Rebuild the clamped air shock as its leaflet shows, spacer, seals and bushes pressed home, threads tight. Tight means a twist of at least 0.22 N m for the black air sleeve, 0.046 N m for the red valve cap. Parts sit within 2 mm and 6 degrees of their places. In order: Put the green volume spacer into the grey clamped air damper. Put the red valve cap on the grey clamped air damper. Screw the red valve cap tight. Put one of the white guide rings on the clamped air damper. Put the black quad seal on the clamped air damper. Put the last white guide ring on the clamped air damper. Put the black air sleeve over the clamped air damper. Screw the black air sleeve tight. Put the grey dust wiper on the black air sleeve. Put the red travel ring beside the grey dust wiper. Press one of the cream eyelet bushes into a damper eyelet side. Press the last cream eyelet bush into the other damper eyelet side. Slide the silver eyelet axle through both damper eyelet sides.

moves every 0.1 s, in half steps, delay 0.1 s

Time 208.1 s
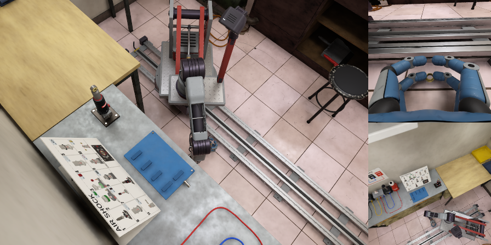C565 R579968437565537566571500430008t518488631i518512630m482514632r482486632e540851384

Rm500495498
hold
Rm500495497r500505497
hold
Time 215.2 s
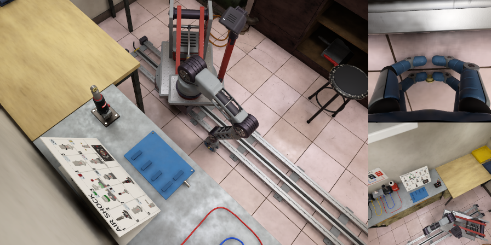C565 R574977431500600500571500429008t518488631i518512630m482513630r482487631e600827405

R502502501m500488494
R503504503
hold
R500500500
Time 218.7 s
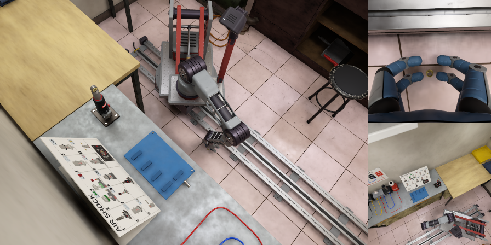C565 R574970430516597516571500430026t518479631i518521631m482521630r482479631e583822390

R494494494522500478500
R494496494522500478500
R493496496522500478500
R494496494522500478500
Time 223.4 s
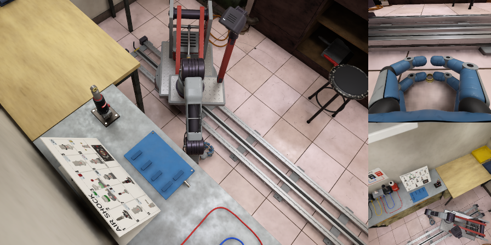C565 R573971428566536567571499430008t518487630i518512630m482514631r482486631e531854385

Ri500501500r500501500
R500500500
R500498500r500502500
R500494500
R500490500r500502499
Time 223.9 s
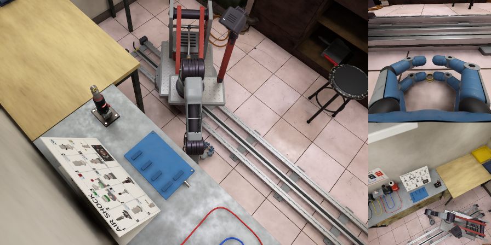C565 R573971428566536567571499430010t518487631i518513631m482514631r482486631e531854384

R500490500m500498499r500502499
R500492500
Rr500502499
hold
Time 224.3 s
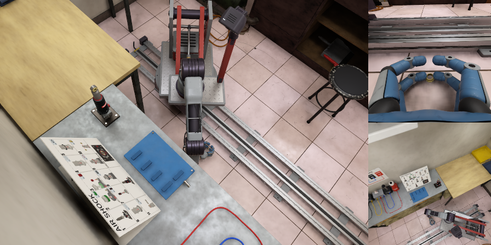C565 R573969428566536566571499430010t518487631i518513631m482514631r482486631e531852383

Rm500498498r500503498
Rm500497498
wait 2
R500500500496500505500
R502500501490500509500
R502498501485500514500
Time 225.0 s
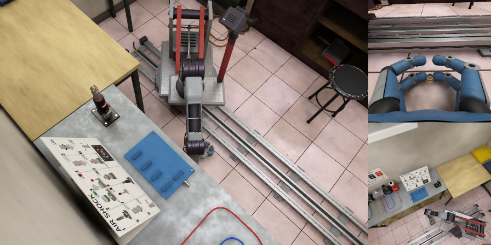C565 R573969428565538566571500430010t518487631i518513631m482514631r482486631e532851383

R501498503484502516500
R502498501483502518500
R504500501483500519500m500496499
R502500501481500519500
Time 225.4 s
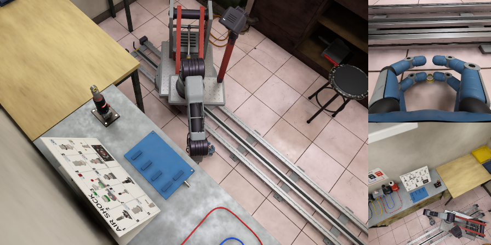C565 R573969429560553560571500429010t518487631i518513631m482514631r482486631e535843379

R501500503478500520500
R501500503478500522500
R504502501478500522500
R504502501478500522500
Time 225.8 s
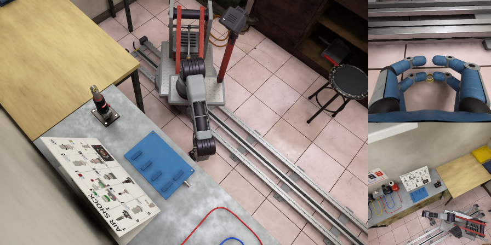C565 R573970429551570551571499429010t518487631i518513631m482514631r482486631e543835377

R502504501478500522500
R501504503477500524500m500496498r500504498
R502506501477500524500
R502506501478500522500
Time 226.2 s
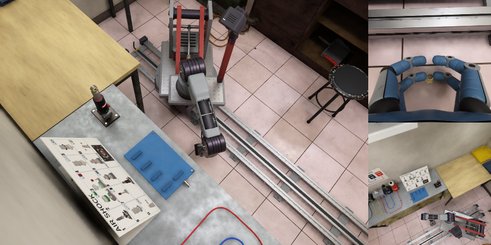C565 R573971429537586537571500430010t518487631i518513631m482513631r482486631e559827379

R502506501478500522500
R502506501478500522500
R502508501478500522500
R500510500480502521500
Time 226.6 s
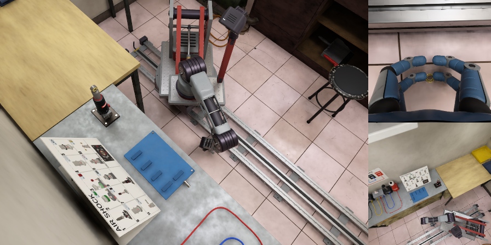C565 R573973428524594524572499430010t518487631i518513631m482513631r482486631e570825383

R500508500481502519500
R500508500481500519500
R502506501482500517500
R502506501485500514500
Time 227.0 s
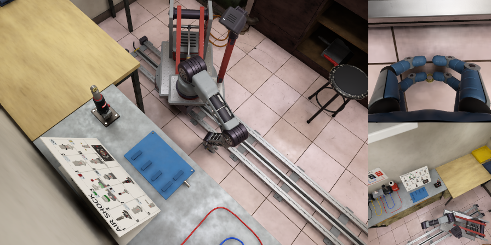C565 R573975428511599511572500430010t518487631i518513631m482513631r482486631e584825391

R500506500487502513500
hold
R500502500497500503500m500496498
hold
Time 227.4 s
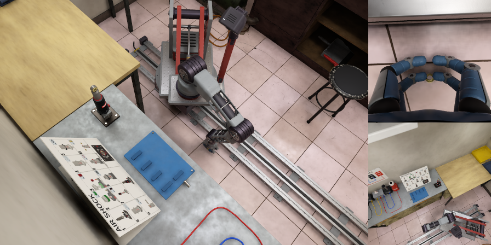C565 R572975428505600504571499429010t518487631i518513631m482513631r482486631e592825397

Rr500505499
hold
Rr500505498
R502502501
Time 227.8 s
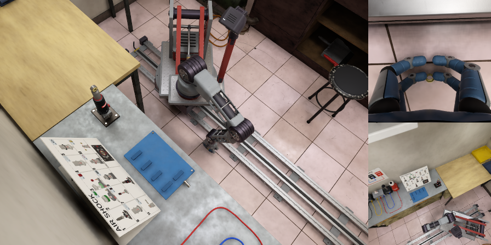C565 R572976428504600504571499430010t518487631i518513631m482513631r482486631e593825398

hold
R501502503
R503502503
R503502503
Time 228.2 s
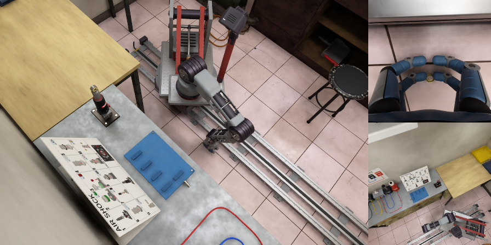C565 R573976428504600504571499430010t518487631i518513631m482514631r482487631e593826398

R503502503
R503502503
R503502503
R503502503
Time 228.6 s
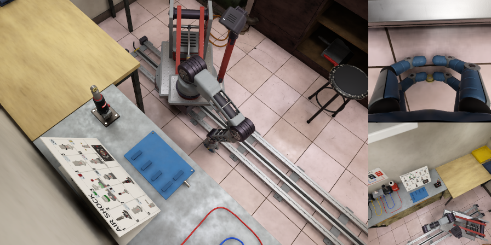C565 R573976429504600504571499430010t518487631i518513631m482514631r482487631e594826399

Rr500504497
R504502501
Rm500496497
R501502503
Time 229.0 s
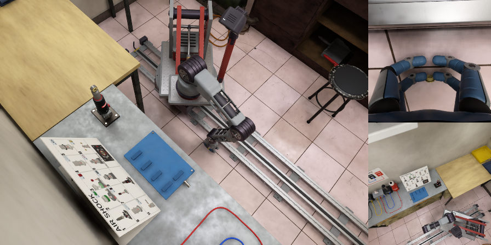C565 R574977429504600504571499430010t518487631i518513631m482514630r482487630e595826400

hold
R501502503m500496498
Rr500504499
R502502501
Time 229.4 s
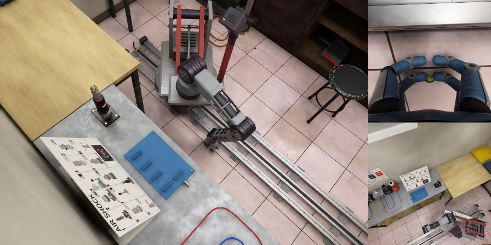C565 R574977430504600503571499430010t518487631i518513631m482514630r482487630e596827401

Rm500495499
hold
R500500500
Rr500504500
hold
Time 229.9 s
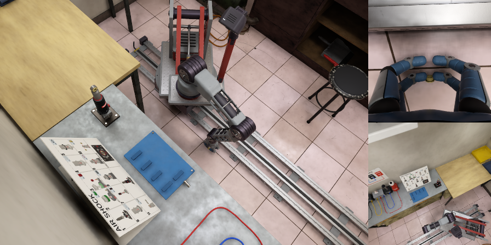C565 R574977430504600503571499430010t518487631i518513631m482513630r482487630e596827401

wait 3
Rt500496500i500503500m500499499r500500499
Rt500493500i500507500m500504499r500495499
Rt500492500i500508500m500507499r500492500
R500500500m500508499r500491500
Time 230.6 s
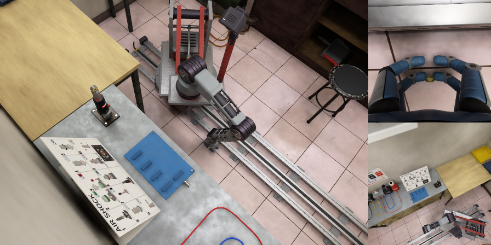C565 R574977430504600503571499430016t518484631i518516631m482514630r482486630e596826401

Rm500506501
Rm500503501r500494501
Ri500501500r500498501
hold
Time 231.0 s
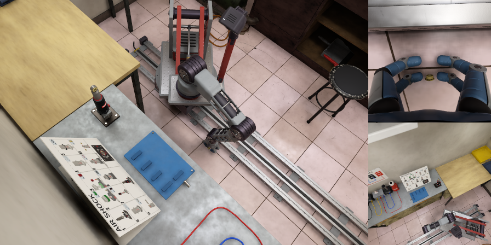C565 R574977430504600504571499430027t518478631i518521631m482522630r482477630e596826401

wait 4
R500496500r500500501
R500492500
R501490498506500496500
R498492499511500491500r500501500
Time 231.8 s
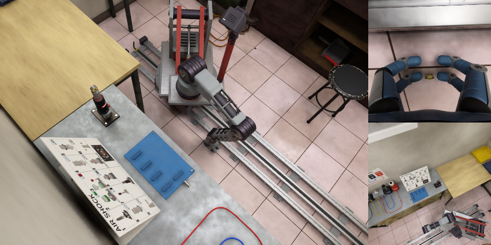C565 R574976430505600504571499430028t518478631i518522631m482522630r482477631e596826400

R494494498515500488500
R494494498515500486500
R498494495517500482500
R498494495519500481500
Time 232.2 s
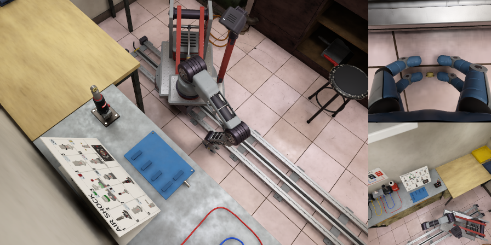C565 R574974430513598514571500430028t518478631i518522631m482522630r482478631e587825393

R495494496520500479500
R495494496520500479500
R493496496522500480500
R494496494522500478500
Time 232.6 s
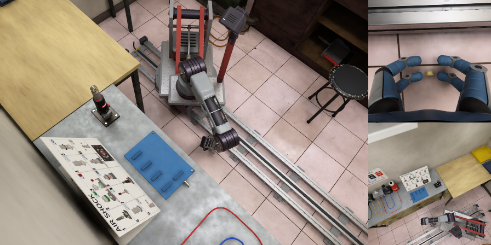C565 R574973429527592527571500430028t518478631i518522631m482522630r482478631e572825384

R494496494523500476500
R494496494523498476500
R493496496523498476500
R492496497525500477500
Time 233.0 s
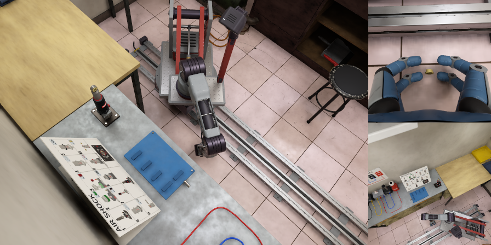C565 R573972428541581541571500430028t518478631i518522631m482522630r482478631e555829378

R493498496524500479500
R493498496522498478500
R493498496522498478500
R493498496522500478500
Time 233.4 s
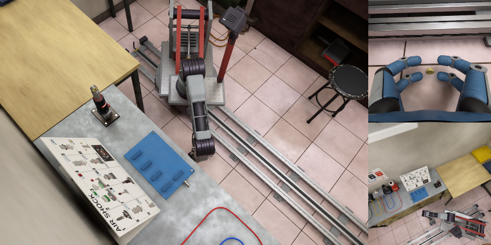C565 R572971427553566554571500430028t518478631i518522631m482522630r482478631e542835377

R494500494520500479500
R495500496519500481500
R495500496518500483500
R495500496516500484500
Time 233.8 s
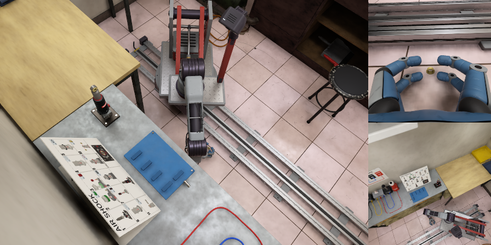C565 R571970427561549562571500430028t518478631i518522631m482522630r482478631e534844379

R495502496513500486500
R497502497513500487500
R499500497
R498500499503500497500
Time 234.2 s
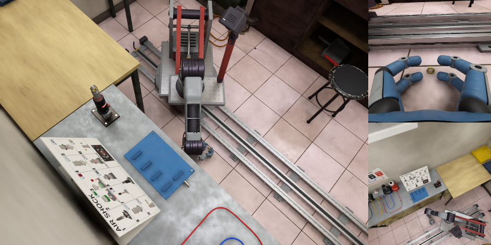C565 R570970426565536567571500430028t518478631i518522631m482522630r482478631e529852383

hold
R500500500
hold
hold
R506500502
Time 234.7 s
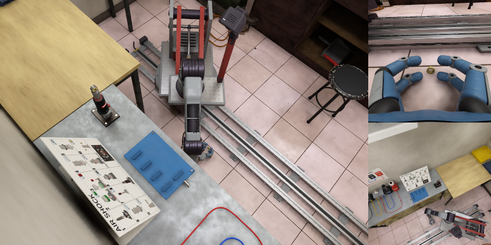C565 R570970426565536567571500430028t518478631i518522631m482522630r482478631e529852384

R511502504500502500500
R511502506
R506502506
R503502503
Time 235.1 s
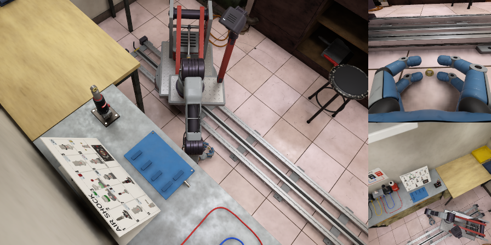C565 R572970427566536566571500429028t518478631i518522631m482522630r482478631e530853384

R503502503
hold
hold
hold
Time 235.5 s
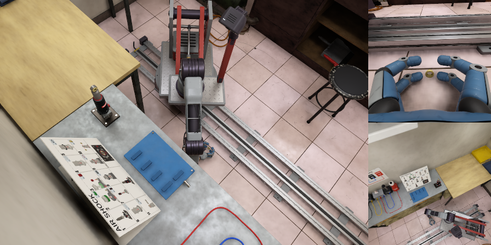C565 R573970427566536566571500429028t518478631i518522631m482522630r482478631e531853384

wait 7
R498500499
hold
R499500497
hold
hold
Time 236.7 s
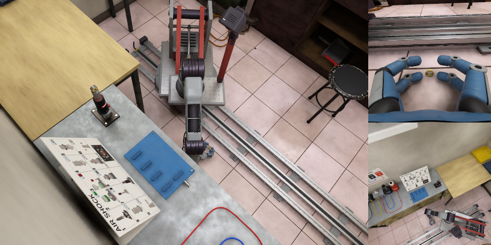C565 R572970427566536566571500429028t518478631i518522631m482522630r482478631e530853384

hold
Rt500503500i500496500m500497500r500504500
Rt500505500i500495500m500495500r500505500
Rt500500499i500499500m500499500r500501500
Rt500504498i500493497m500493497r500507497
Rt500499500i500498500m500499500r500502500
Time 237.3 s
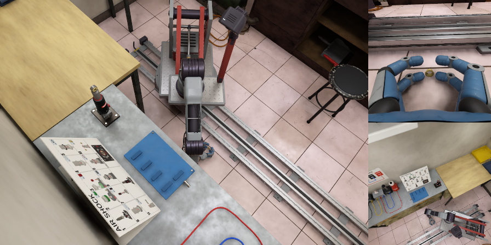C565 R572970427566536566571500429021t518482631i518519631m482519630r482481631e530853384

Ri500498499m500498499r500502499
Rt500505498i500491496m500491497r500509496
Rt500501501i500501501m500500501r500499501
Rt500501501m500502502
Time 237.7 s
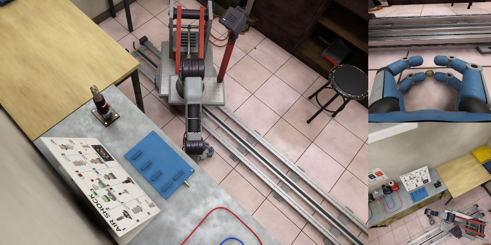C565 R572970427566536566571500429016t518482630i518514629m482515629r482486629e530853384

hold
hold
Rt500503500i500496500m500496500r500504500
Rt500502499i500498499m500498499r500502499
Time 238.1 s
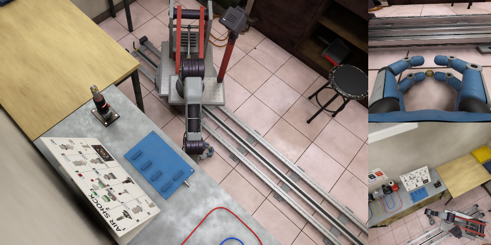C565 R572970427566536566571500429017t518483631i518516631m482516631r482484631e530853384

Rt500504498i500495497m500495497r500505497
Rt500502500i500498500m500498500r500502500
Rt500501500i500498500m500498500r500502500
Rt500502499i500496499m500496499r500504499
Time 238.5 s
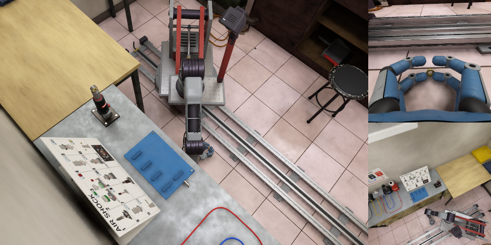C565 R572970427566536566571500429009t518487630i518512629m482512629r482488629e530853384

Rt500499501i500501501m500501501r500499501
Rt500501500i500498500m500498500r500502500
Rt500500501i500502501m500502501r500498501
Ri500501501m500501501
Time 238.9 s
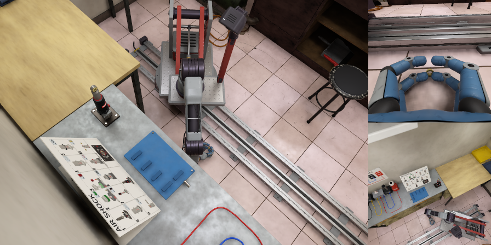C565 R572970427566536566571500429008t518487630i518511630m482511630r482489630e530853384

Rr500499501
hold
hold
hold
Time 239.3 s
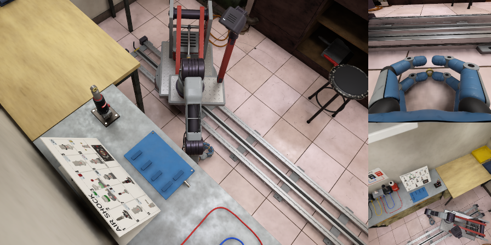C565 R572970427566536566571500429008t518488630i518512631m482512631r482488631e530853384

hold
Ri500501500r500499500
Rt500496500i500504500m500504500r500496500
Rt500494500i500506500m500506500r500494500
Rm500506500
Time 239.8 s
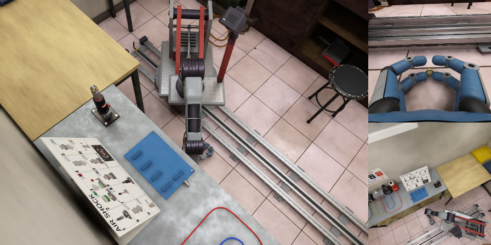C565 R572970427566536566571500429010t518487630i518513631m482513631r482487631e530853384

Rt500497500
hold
Ri500501500r500499500
hold
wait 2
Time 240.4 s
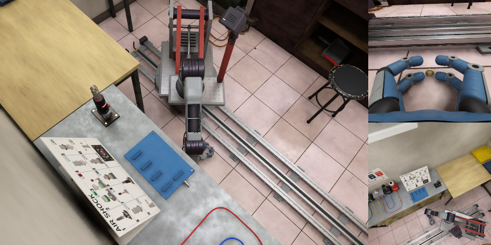C565 R572970427566536566571500429021t518481630i518518631m482519631r482482631e530853384

R499498502
R501498503
hold
R502500501
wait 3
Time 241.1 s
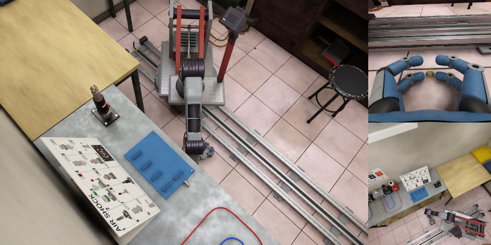C565 R573970427566536566571500429021t518481630i518518631m482519631r482482631e531853384

Rt500504500i500496500m500496500r500504500
Rt500505500i500495500m500495500r500505500
Rt500505500i500495500m500495500r500505500
Rt500501500i500499499m500499499r500501499
Rt500500499i500497498m500497498r500504498
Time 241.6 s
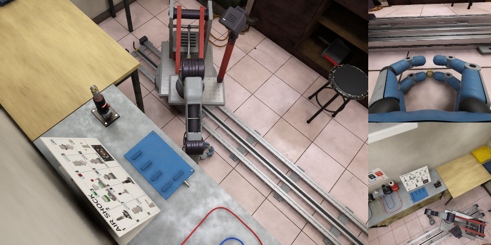C565 R573970427566536566571500429011t518487630i518514631m482515631r482485631e531853384

Rt500501498i500494497m500494496r500507496
hold
hold
Rt500501500i500499499
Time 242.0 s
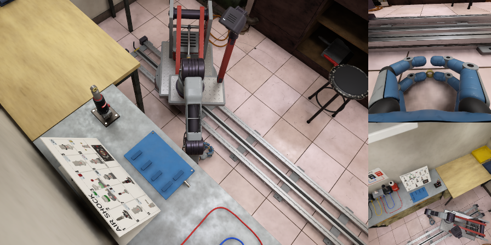C565 R573970427566536566571500429005t518487629i518509628m482515630r482485631e531853384

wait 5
R500498500
R500496500
R500490500
R499484502
